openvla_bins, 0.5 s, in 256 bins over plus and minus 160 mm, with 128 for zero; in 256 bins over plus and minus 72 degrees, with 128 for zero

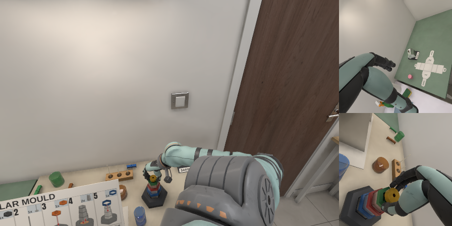R -72 288 729, 1 83 55, -94 -18 29, 33, tips 13 17 105, 20 62 105, 6 62 105. L -472 378 -228, 0 83 55, 92 22 -32, 81, tips 13 10 103, 18 -89 104, 3 -90 105. Base. Head -67 33. Camera 787, 0 -83 -55

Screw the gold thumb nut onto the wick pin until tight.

128 127 129 128 40 70 84 128 132 128 128 125 128 128 125 128 127 128 129 128 128 128 255 128 128 128 128 128 128 128 128 128 128 128 128 128 128
